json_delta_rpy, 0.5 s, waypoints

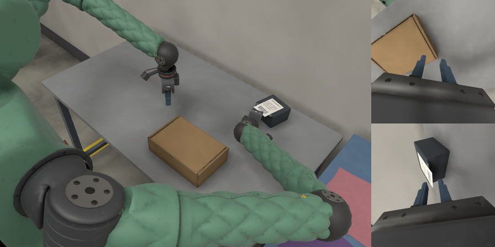R 942 -95 89, 89 25 -39, -38 -9 -92, 26. L 652 168 212, -1 0 -100, 64 77 0, 36. Base. Camera 15 -551 1052, 50 49 -72, 70 -71 1

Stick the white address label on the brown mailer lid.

{"right": {"position": {"x": 9.6, "y": -1.8, "z": -5.8}, "rotation": {"roll": 1.1, "pitch": -8.3, "yaw": 0.8}}, "left": {"position": {"x": 0.1, "y": 0.6, "z": 0.1}}, "base": {"forward": 0.3, "left": 0.0, "turn_left": 0.0}}
